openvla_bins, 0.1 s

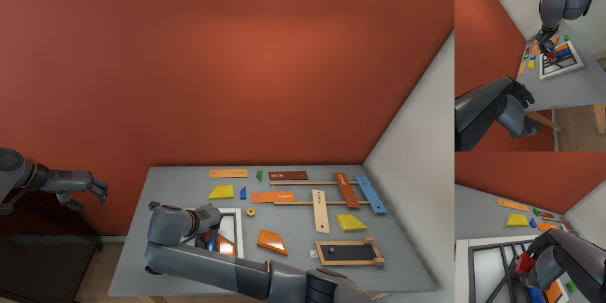R -66 238 656, 0 71 70, 74 -47 48, 34, tips 16 20 124, 26 70 125, 6 71 125, -13 42 56. L -398 148 608, 1 71 70, -88 33 -33, 37, tips 17 -20 124, 26 -74 125, 6 -74 125, -13 -40 67. Base. Camera 683, 0 -71 -70

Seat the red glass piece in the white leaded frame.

128 130 129 128 129 128 50 128 128 128 128 128 128 128 128 128 128 128 128 128 128 128 128 128 128 99 128 128 128 128 128 128 128 128 128 128 128 128 128 128 128
